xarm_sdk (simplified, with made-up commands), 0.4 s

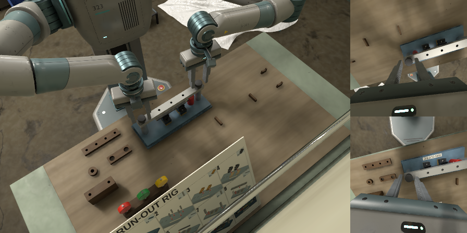R 465 -76 144, 0 0 -100, 21 98 0, 43. L 425 172 143, 0 0 -100, -1 -100 0, 43. Base. Camera 959 -162 977, -46 20 -87, 45 89 -4
right.set_servo_cartesian([464.7, -76.3, 144.4, -180.0, 0.2, 167.6])
right.set_gripper_position(289)
left.set_servo_cartesian([425.2, 172.3, 143.1, 179.8, 0.2, -0.7])
left.set_gripper_position(288)
base.move(0.0, 0.0, 0.0)

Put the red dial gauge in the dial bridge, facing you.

right.set_servo_cartesian([490.2, -96.0, 168.9, -180.0, 0.1, 180.7])
left.set_servo_cartesian([417.6, 217.6, 177.5, 180.2, 0.0, 0.0])
base.move(-0.1, 0.1, 0.0)
